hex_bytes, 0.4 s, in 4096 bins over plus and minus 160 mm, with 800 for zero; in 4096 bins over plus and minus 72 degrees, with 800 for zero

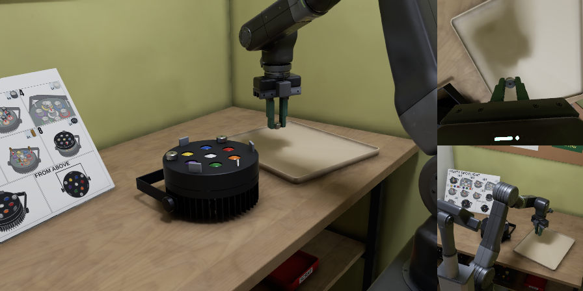R 137 323 1043, 0 100 0, 95 0 32, 22. Base. Camera 414, -1 34 94, 100 4 0

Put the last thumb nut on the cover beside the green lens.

5A85F766A7FE808640FFF800800800
